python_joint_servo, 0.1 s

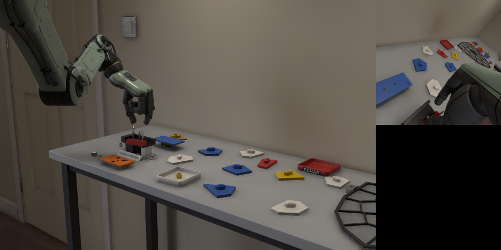R joints -37 36 72 -39 -110 93, 639 264 125, 6 2 -100, 37 -93 0, 13, tips 19 34 149, 21 79 150, 8 53 89, -14 48 80. Torso joints 680. Camera -401 -961 499, 70 68 -24, 69 -72 -1
arm.servo_j([-0.647, 0.623, 1.251, -0.683, -1.922, 1.629])
arm.gripper.move(0.013)
arm.move_thumb(0.019, 0.034, 0.149)
arm.move_index(0.021, 0.079, 0.150)
arm.move_middle(0.008, 0.053, 0.089)
arm.move_ring(-0.014, 0.048, 0.080)
torso.move(0.680)

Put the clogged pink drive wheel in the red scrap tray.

arm.servo_j([-0.650, 0.615, 1.210, -0.672, -1.886, 1.663])
arm.gripper.move(0.009)
arm.move_thumb(0.020, 0.038, 0.148)
arm.move_index(0.021, 0.073, 0.150)
arm.move_ring(-0.013, 0.048, 0.080)
